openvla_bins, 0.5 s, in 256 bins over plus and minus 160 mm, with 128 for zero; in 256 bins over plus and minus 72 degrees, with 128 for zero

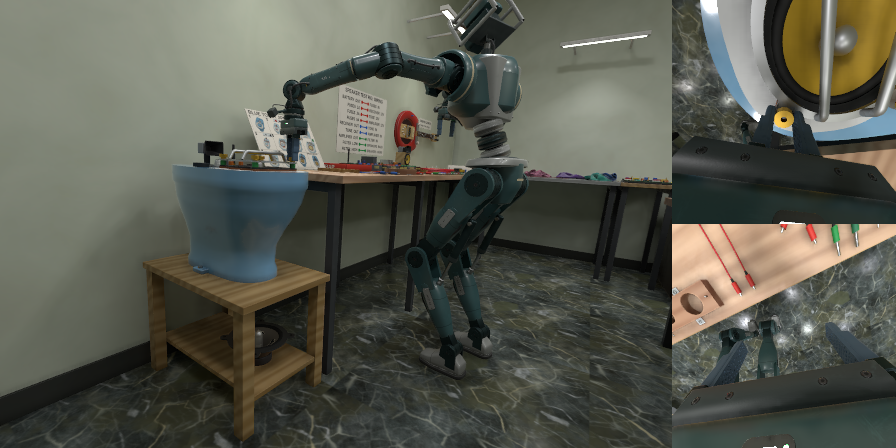R 584 -482 1802, -4 98 18, 75 -8 66, 110. L -144 -221 1122, -5 98 18, -54 -18 82, 25. Base. Camera 846, 5 -98 -18

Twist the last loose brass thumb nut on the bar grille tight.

128 128 128 128 128 128 255 128 128 128 126 170 135 0 128 128 128
